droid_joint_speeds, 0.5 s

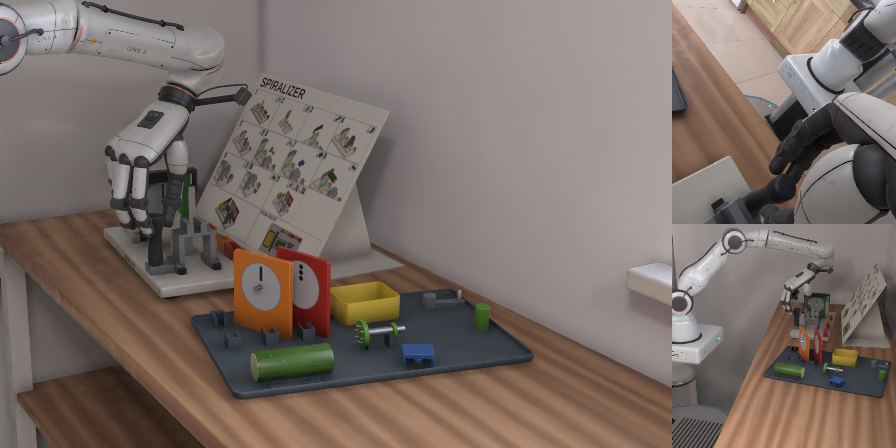R joints -24 38 66 -62 147 115, 555 189 934, 0 1 -100, -87 -49 0, 34, tips 21 39 176, 33 94 178, 9 94 178, -14 57 93, -30 56 84. Torso joints 416. Base. Camera 74 -1493 1450, 42 86 -29, 90 -43 2

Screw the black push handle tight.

[-0.32, -0.52, 0.80, -0.06, -1.29, -0.66, 0.75, 0.000, 0.000, 0.000, 0.000, 0.000, 0.000, 0.000, 0.000, 0.000, 0.000, 0.000, 0.000, 0.000, 0.000, 0.000, 0.000, 0.000, 0.000, 0.000]
